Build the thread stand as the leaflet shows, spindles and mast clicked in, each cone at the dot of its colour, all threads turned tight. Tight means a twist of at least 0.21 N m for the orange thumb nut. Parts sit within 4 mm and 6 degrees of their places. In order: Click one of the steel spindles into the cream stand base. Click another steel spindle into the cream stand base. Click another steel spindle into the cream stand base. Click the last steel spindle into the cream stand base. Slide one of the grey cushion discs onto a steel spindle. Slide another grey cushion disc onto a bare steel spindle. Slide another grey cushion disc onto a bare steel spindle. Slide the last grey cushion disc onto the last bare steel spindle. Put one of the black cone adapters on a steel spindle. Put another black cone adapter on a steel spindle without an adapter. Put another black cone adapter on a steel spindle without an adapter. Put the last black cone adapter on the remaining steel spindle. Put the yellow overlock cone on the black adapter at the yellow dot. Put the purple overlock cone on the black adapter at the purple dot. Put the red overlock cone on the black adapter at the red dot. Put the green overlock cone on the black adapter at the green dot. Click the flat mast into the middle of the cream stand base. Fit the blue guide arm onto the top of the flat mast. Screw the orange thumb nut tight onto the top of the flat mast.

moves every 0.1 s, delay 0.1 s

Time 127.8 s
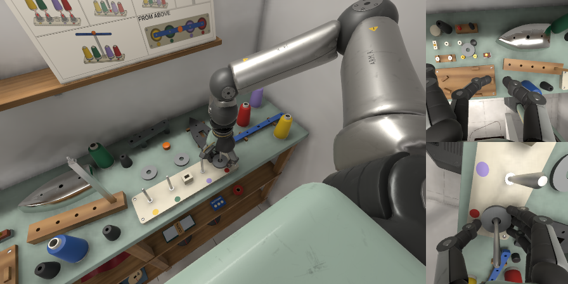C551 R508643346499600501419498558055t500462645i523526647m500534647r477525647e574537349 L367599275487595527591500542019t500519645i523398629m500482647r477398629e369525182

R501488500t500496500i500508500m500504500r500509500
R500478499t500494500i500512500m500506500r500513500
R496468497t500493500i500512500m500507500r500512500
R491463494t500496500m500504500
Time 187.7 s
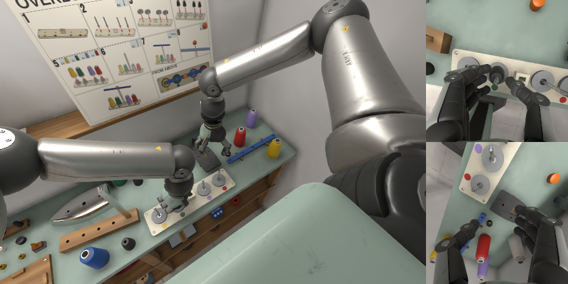C551 R501650361501600503406500535065t500458645i523540647m500540646r477539647e562537351 L468666318480596518578505563036t500526645i523479645m500472648r477479646e426557286

L486464486500498499500m500497499e482469494
L478465480499498499500t500503500i500495501e477461490
L470467473498498498500e467465483
L465470469496497497500
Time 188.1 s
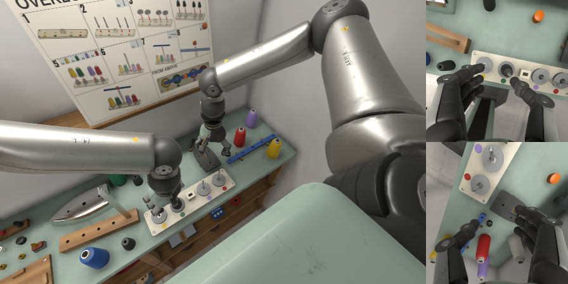C551 R501650361501600503406500535065t500458645i523540647m500540646r477539647e562537351 L461651312481597517576504565048t500533645i523469646m500468647r477469646e418543283

L462475468495497496500
L461479468494497495500
L460482468493496495500
L458484468493496495500
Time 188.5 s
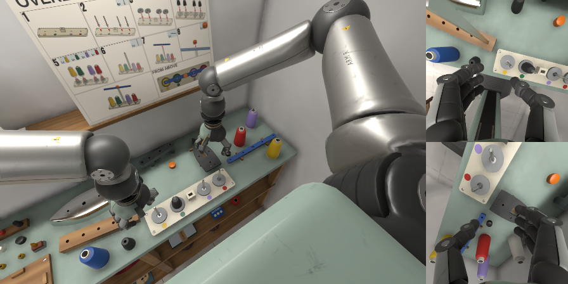C551 R501650361501600503406500535065t500458645i523540647m500540646r477539647e563537351 L445640298487599509573504568048t500533645i523468647m500468647r477469646e399533271

L457487468492497495500e459490454
L456490469492497496500
L455492471493496497500
L453494472494496497500
